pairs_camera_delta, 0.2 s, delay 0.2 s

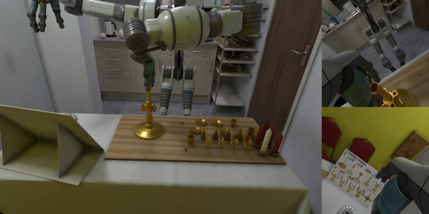R -471 -348 833, -1 89 46, -16 45 -88, 119, tips 21 -14 152, 30 130 154, 6 130 155. L -56 -99 864, 0 90 44, -8 44 -89, 28, tips 21 -34 153, 34 -83 154, 8 -82 154. Base. Camera 565, 1 -89 -46

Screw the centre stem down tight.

R: position x=+0 y=+0 z=+1 rotation rx=+0.1 ry=+0.0 rz=+0.1 | L: position x=+3 y=+0 z=+1 rotation rx=+0.4 ry=-46.1 rz=-22.5 grip=+1 thumb thumb_x=+0 thumb_y=+0 thumb_z=+0 index index_x=+0 index_y=+0 index_z=+0 middle middle_x=+1 middle_y=-1 middle_z=+0 | base forward=+0 left=+0 turn_left=+0.0
